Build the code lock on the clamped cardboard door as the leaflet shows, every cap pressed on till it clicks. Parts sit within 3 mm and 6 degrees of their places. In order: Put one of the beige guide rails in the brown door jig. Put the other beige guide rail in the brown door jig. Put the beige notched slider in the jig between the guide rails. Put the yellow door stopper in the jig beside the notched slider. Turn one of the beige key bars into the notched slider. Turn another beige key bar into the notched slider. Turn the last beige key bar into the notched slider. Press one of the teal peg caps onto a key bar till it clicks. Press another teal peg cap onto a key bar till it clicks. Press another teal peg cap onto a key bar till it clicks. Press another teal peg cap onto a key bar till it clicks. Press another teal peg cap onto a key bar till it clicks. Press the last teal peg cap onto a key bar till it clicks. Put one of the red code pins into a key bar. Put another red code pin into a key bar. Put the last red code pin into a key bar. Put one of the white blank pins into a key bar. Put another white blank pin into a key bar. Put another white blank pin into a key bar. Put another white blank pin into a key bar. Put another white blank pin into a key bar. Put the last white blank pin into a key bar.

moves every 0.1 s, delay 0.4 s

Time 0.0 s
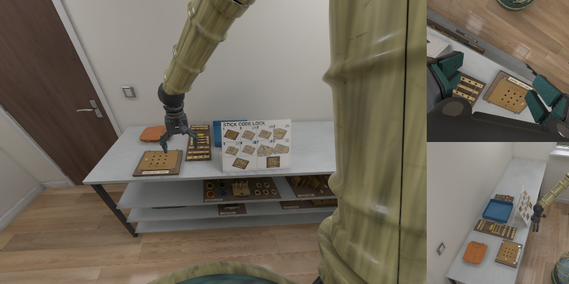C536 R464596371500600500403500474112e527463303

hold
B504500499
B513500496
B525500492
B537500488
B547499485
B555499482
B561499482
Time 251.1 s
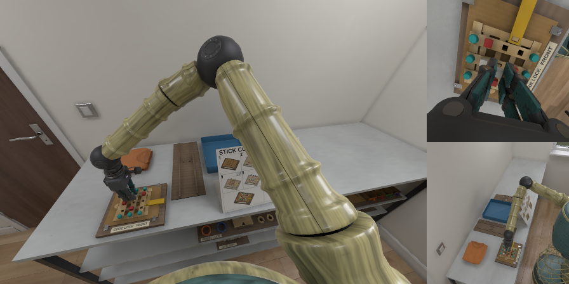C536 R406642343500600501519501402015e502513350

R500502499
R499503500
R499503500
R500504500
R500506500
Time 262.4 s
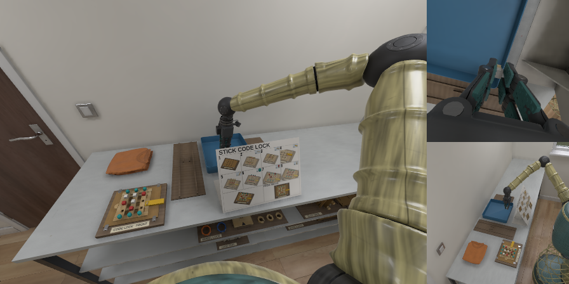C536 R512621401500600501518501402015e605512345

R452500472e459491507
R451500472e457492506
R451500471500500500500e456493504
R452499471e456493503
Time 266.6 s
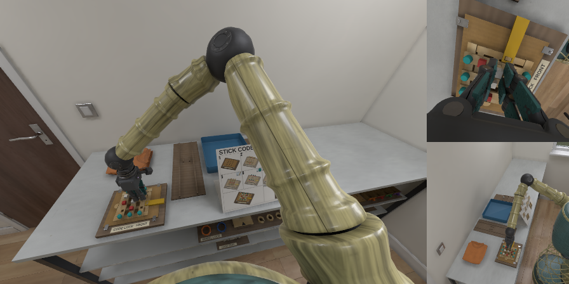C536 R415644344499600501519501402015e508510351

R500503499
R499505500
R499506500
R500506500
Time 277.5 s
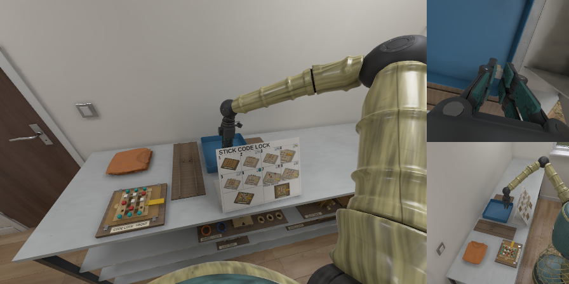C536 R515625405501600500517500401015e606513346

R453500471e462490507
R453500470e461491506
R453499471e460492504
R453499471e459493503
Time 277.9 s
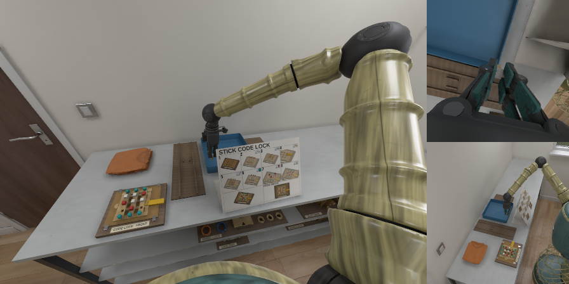C536 R495625393501600500518500402015e591508349

R453499471e459494503
R453500471e457495502
R453500471e456496500
R453500471e455496498
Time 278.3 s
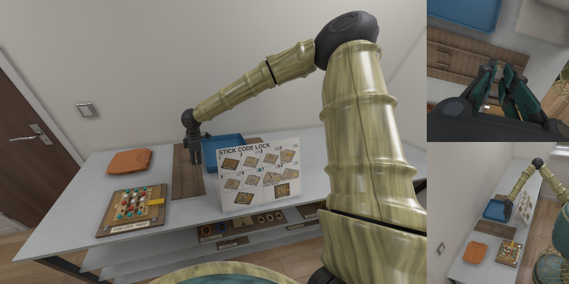C536 R475625380501600501518500402015e573503352

R453500471e456497497
R453499470e457499497
R454499471
R454500471
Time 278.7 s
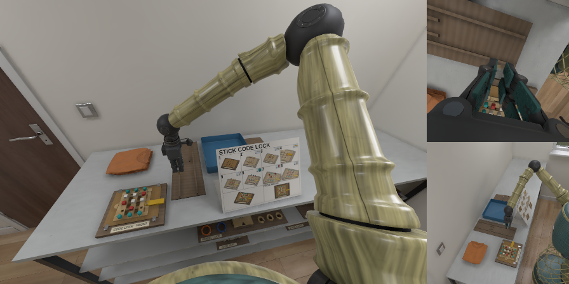C536 R454625368501600501518500402015e554500352

R453501470e456503493
R453501471500499500500
R454503471
R455506472e457508490
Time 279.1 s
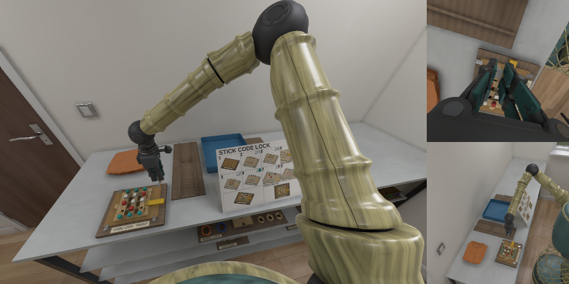C536 R434625355501600501518500402015e534499350

R457511473e459512492
R461516476
R470522481
R481525488
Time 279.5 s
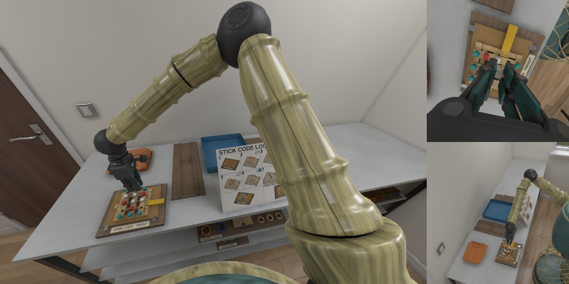C536 R414627343501600501519500402015e514500346

R492522495
R498518499
R501513500
R500507500
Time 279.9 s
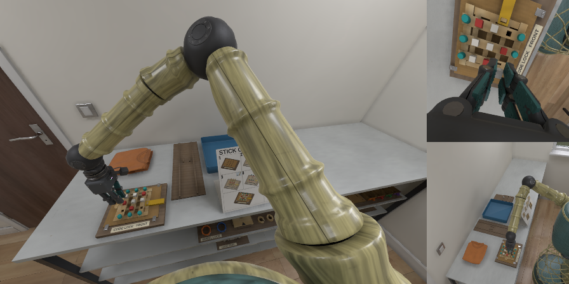C536 R399634334502600501519500402015e497506342

R500503500
hold
hold
hold
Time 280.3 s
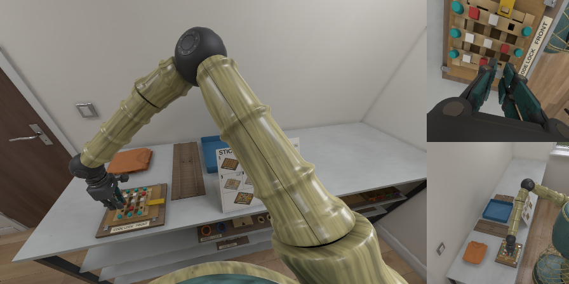C536 R397642333501600500519500402015e491510342

hold
hold
hold
R501500500
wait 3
R500501499499500501500
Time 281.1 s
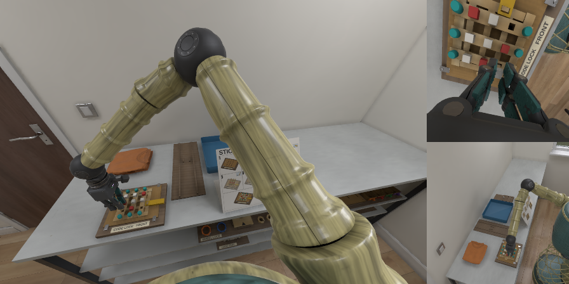C536 R397642333501600501519500402015e491510342

R500502498
R501502499499500501500
R500502499e502504504
R500503500
R500504500
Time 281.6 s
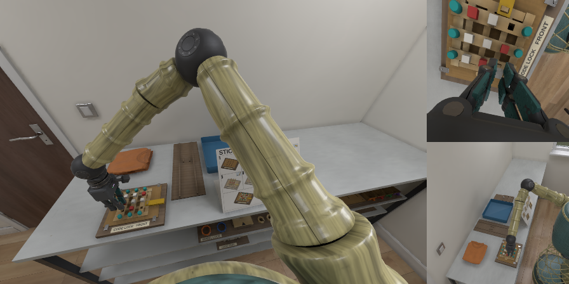C536 R398642333500600500519500402015e492510343

R500506500
R500508499
R500507499
R500504500
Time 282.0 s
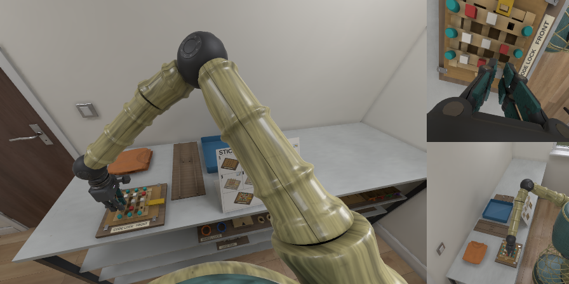C536 R398644333499600499519499402015e492512344

R500502500
R500503500
R500505500
R500507500
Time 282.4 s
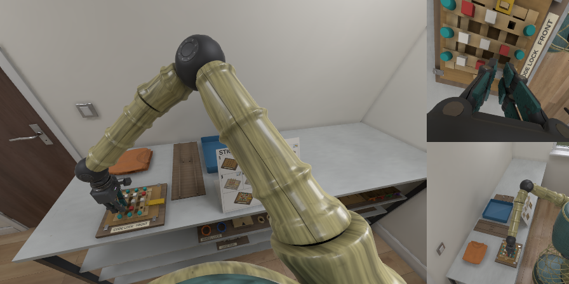C536 R398646332499600499519499402015e491513344

R500506500
R500504500
hold
hold
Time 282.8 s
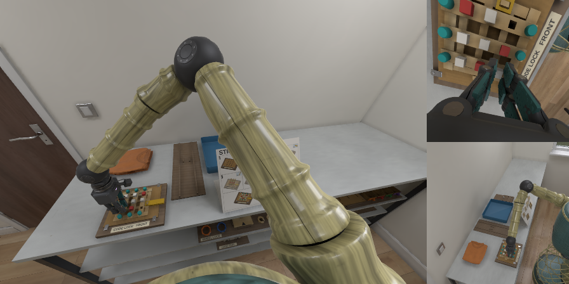C536 R398648332499600499519499402015e490514344

R500500500500500500510
R500500500500500500503
hold
hold
hold
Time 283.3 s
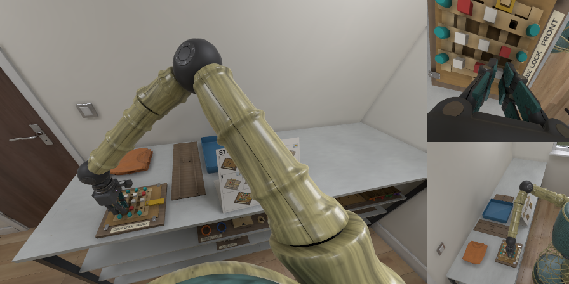C536 R398650332499600499519499402015e489515344

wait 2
R500491500
R502481501500500500505
R508473505e519487502
R517471510e527485505
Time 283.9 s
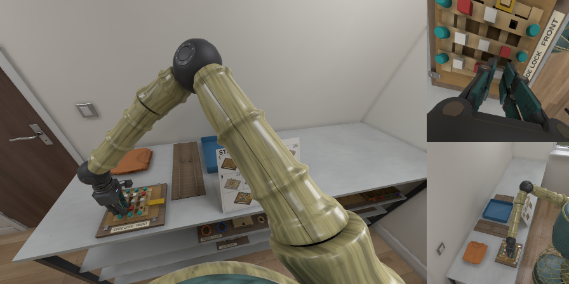C536 R398650332499600499519499402018e489515344

R529475519e536484508
R540480526e543485511
R545488529e546490513
R547493531e546493512
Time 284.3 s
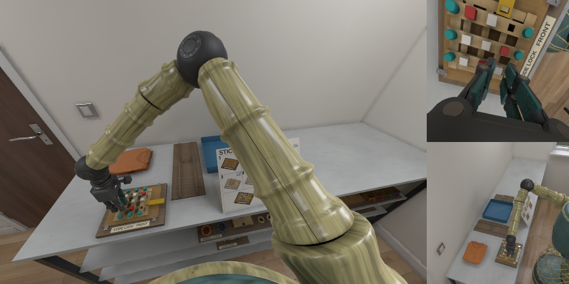C536 R399643334499600499519500402023e494511344

R547497531e545496511
R547498531e545497510
R548500531e544499509
R547500531e544500508
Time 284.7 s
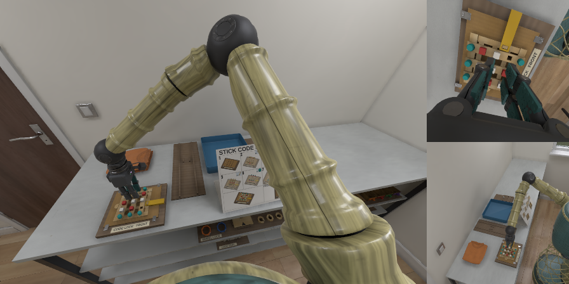C536 R415634343499600499519500402023e511505348

R547500530e544501506
R547500531501500499500e544502505
R547500531e544503503
R547500531e544504502
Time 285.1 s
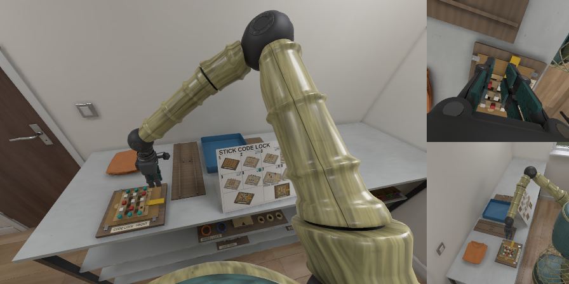C536 R435633357499600499519499402023e532503353

R547500531e543505501
R548500531e543505499
R547499531e542506498
R547499531e541508497
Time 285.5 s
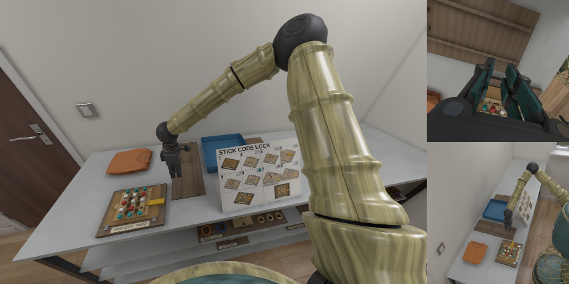C536 R456633370499600499519500402023e552504355

R547500531e539509496
R547500530e538510495
R547500530e537510494
R547500531e535510494
